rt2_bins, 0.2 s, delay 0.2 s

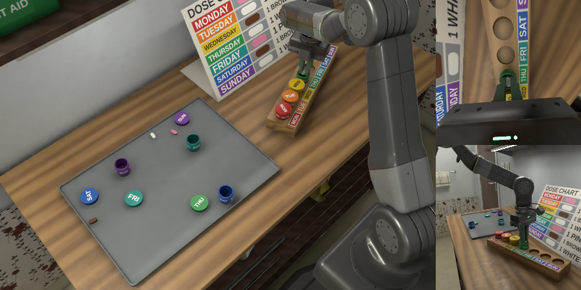R 577 -289 920, 0 0 -100, -94 -34 0, 9. Base. Camera 45 540 1856, 44 -39 -81, -68 -74 -2

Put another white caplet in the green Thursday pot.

0 128 128 128 128 129 128 199 128 128 128
